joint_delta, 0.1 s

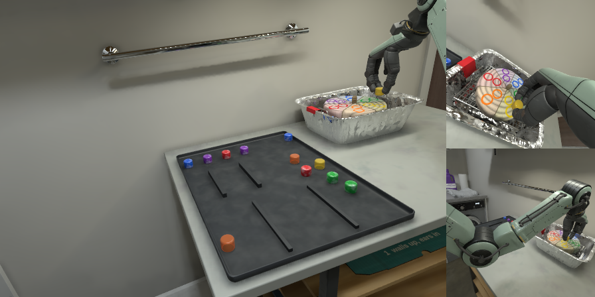R joints 8 36 90 14 -91 -18, 757 -24 147, 0 0 -100, 96 26 0, 18, tips 20 37 148, 30 76 150, 9 74 150, -14 50 69. Torso joints 602. Camera -122 405 386, 91 7 -41, 3 -99 -10

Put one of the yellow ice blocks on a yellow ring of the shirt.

R502499500497502500485t501506499i500497499m500497499r500501499
